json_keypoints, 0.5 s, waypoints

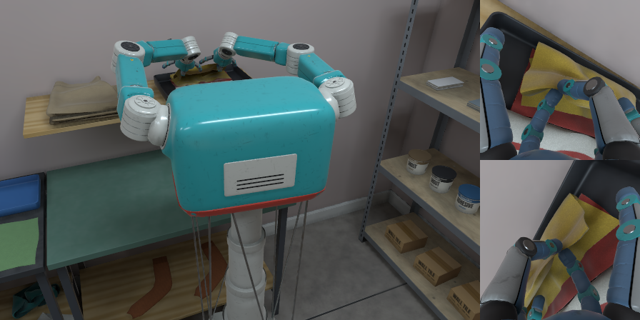R 726 -62 1242, 77 7 -63, -63 16 -76, 0, tips 0 -6 121, 76 0 122, 0 7 119, -75 0 122. L 702 96 1246, 77 7 -63, 63 -16 76, 0, tips 0 6 120, 75 0 122, 0 -5 119, -75 0 122. Base. Camera -930 257 1858, 81 -20 -55, -24 -97 0
{"right": {"points": [633.6, -71.4, 1318.1, 732.6, -64.1, 1249.9, 720.0, -60.9, 1234.8], "thumb": [0.0, -5.8, 120.9], "index": [75.7, 0.0, 122.0], "middle": [0.0, 6.9, 119.2], "ring": [-75.3, 0.0, 122.1]}, "left": {"points": [609.5, 87.2, 1321.3, 708.7, 94.0, 1253.3, 696.0, 97.1, 1238.1], "thumb": [0.0, 5.6, 120.4], "index": [75.1, 0.0, 121.7], "middle": [0.0, -5.2, 119.5], "ring": [-75.3, 0.0, 121.5]}, "base": [0.0, 0.0, 0.000]}

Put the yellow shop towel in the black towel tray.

{"right": {"points": [624.1, -64.3, 1309.5, 712.6, -67.4, 1228.0, 698.0, -64.9, 1214.5], "thumb": [0.0, 6.5, 112.7], "index": [76.1, 0.0, 121.8], "middle": [0.0, -8.6, 109.4], "ring": [-75.1, 0.0, 122.2]}, "left": {"points": [599.7, 94.6, 1312.6, 688.6, 90.7, 1231.5, 674.1, 93.1, 1218.0], "thumb": [0.0, -4.7, 114.0], "index": [75.7, 0.0, 121.6], "middle": [0.0, 10.1, 108.8], "ring": [-75.9, 0.0, 121.4]}}
